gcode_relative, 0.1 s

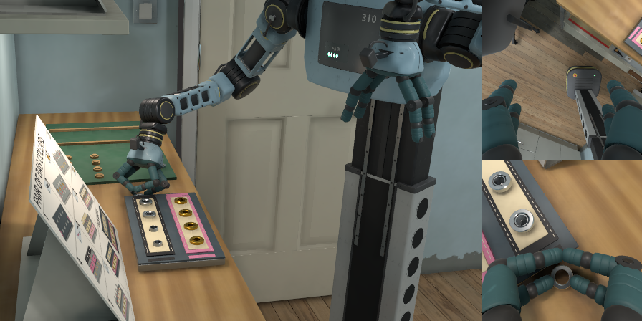R 457 -342 872, 49 26 -83, 46 -89 -1, 0, tips 19 -5 109, 19 8 109, -19 17 108, -19 -17 108. L 431 289 1209, 0 0 -100, 0 -100 0, 112, tips 19 66 131, 19 -66 131, -19 -66 131, -19 66 131. Base. Camera 1326 814 1494, -68 -65 -34, -70 71 5

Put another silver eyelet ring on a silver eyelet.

T1 G91 G1 X0.1 Y0.9 Z5.2 A0.0 B0.1 C-0.5 S0.0
